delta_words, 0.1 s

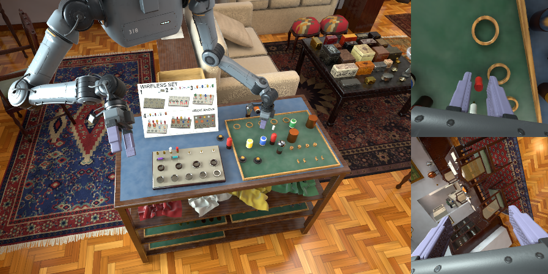R -244 675 540, 24 47 -85, 14 85 51, 94. L 334 1170 1129, 0 100 0, 35 0 94, 28. Base. Camera 2030, 0 75 66, 100 0 0

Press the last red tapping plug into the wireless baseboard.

L right 0 ccw 1 close 6 B500500500
